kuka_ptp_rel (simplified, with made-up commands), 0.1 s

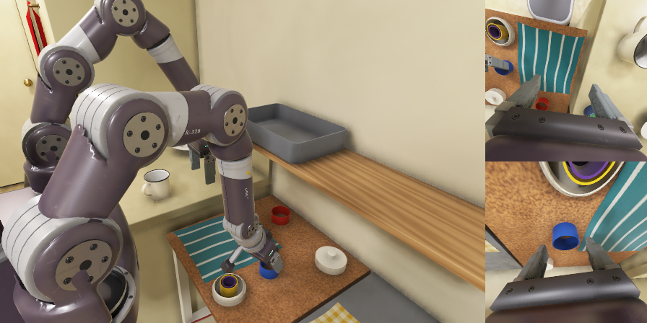R joints -17 39 48 87 0 -22 0, 476 -61 860, 46 14 -88, -29 96 0, 73. L joints 2 23 15 112 0 30 -2, 416 199 1032, 0 0 -100, 0 100 0, 94. Torso joints 799. Base. Camera 99 -534 1473, 48 75 -46, 85 -53 0

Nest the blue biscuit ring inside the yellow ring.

R: PTP_REL {A1 0.03, A2 0.93, A3 -0.34, A4 -0.91, A5 -0.04, A6 0.32, A7 0.01}
L: PTP_REL {A1 0.00, A2 0.04, A3 -0.01, A4 -0.05, A5 0.00, A6 0.04, A7 0.00}
